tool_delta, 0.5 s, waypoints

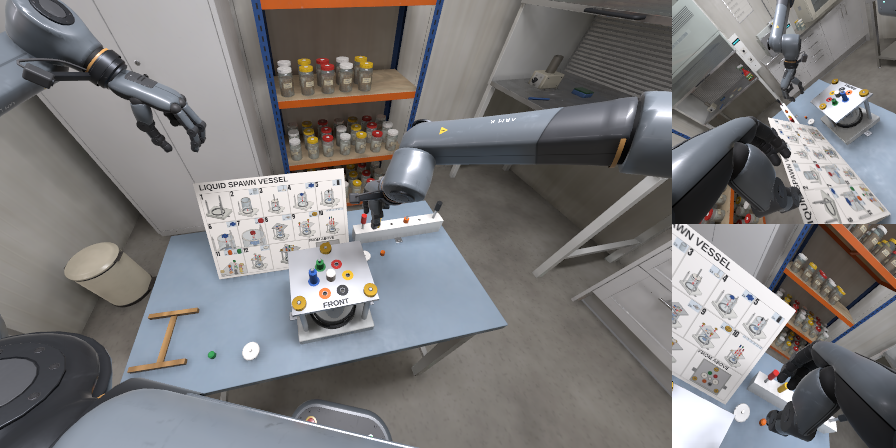R 93 438 421, 0 100 -2, -10 2 99, 39, tips 17 19 123, 26 74 125, 6 74 125, -13 40 66. L -330 259 461, 0 100 0, -99 0 -17, 40, tips 16 -18 123, 26 -75 125, 6 -75 125, -13 -40 67. Base. Head 10 48. Camera 671, 0 74 67, 100 0 0

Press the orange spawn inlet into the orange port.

R354611581499500565500t500499500i500500500m500500500r500500500 L500500500500500500501t500501500i500500500m500500500r500500500 B500500500
